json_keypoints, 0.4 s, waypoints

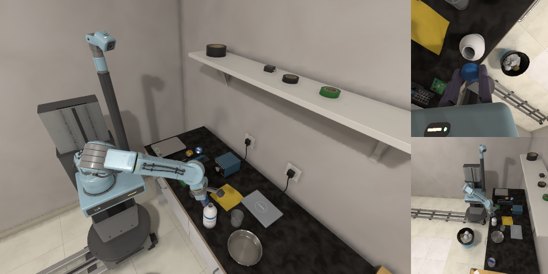R 542 371 186, 16 20 -97, 76 -65 -1, 31. Camera 966 73 919, -67 46 -59, 55 83 2
{"arm": {"points": [523.1, 347.9, 301.7, 522.4, 388.0, 185.7, 561.5, 354.9, 185.3]}}

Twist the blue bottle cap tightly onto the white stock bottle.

{"arm": {"points": [531.8, 365.5, 281.3, 544.1, 395.2, 165.2, 558.9, 381.7, 165.1]}}
